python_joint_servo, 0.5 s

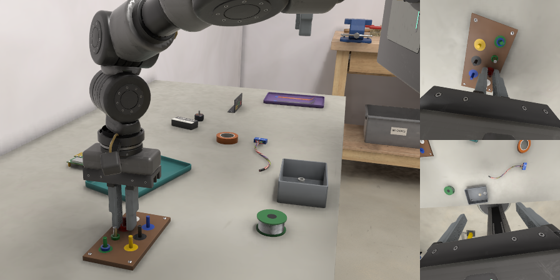R joints 127 3 -86 126 -70 33 -140, 317 -12 312, 0 0 -100, 0 -100 0, 110. L joints 93 26 -118 77 -64 8 46, 595 273 23, 0 0 -100, 99 -10 0, 13. Torso joints 719. Camera 391 913 393, 10 -94 -33, -99 -12 2
right.servo_j([2.218, 0.056, -1.507, 2.197, -1.227, 0.568, -2.448])
right.gripper.move(0.110)
left.servo_j([1.615, 0.455, -2.066, 1.342, -1.115, 0.138, 0.805])
left.gripper.move(0.013)
torso.move(0.719)

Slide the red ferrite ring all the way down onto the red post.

left.servo_j([1.612, 0.454, -2.066, 1.338, -1.112, 0.137, 0.804])
left.gripper.move(0.024)
